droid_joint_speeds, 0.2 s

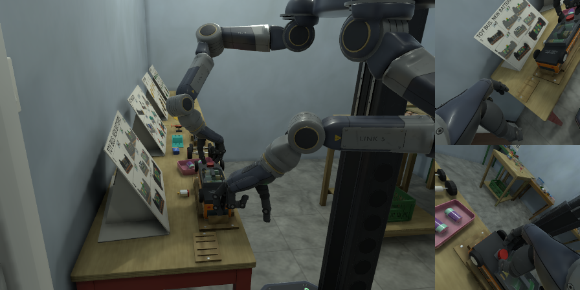R joints 15 83 -129 71 -63 83 27, 380 -152 118, 0 0 -100, -94 -34 0, 28, tips 15 25 124, 24 69 125, 7 68 126, -10 40 66, -22 39 60. L joints -69 -54 59 120 47 -49 -5, 349 257 156, 0 0 -100, -91 42 0, 90, tips 15 6 124, 24 -100 126, 7 -100 125, -10 -41 66, -22 -39 59. Torso joints 718. Base. Camera 495 844 530, -13 -93 -34, -99 13 2

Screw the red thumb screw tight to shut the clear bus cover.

[-0.29, -0.03, 0.02, 0.37, -0.95, 0.21, -0.82, 0.71, 0.000, 0.000, 0.000, 0.000, 0.000, 0.000, 0.000, 0.000, 0.000, 0.000, 0.000, 0.000, 0.000, 0.000, 0.000, 0.00, 0.00, 0.00, 0.00, 0.00, 0.00, 0.00, 0.06, 0.000, 0.000, 0.000, 0.000, 0.000, 0.000, 0.000, 0.000, 0.000, 0.000, 0.000, 0.000, 0.000, 0.000, 0.000, 0.000, 0.000, 0.000, 0.00]
